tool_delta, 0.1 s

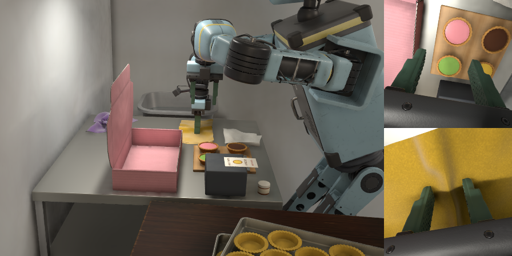R 36 567 1524, -1 100 0, 2 0 100, 38. L 49 396 1322, -1 100 0, 100 1 -4, 56. Base. Camera 580, 1 35 94, 100 -3 0

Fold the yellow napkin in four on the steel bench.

R500501505500499500495 L500499500
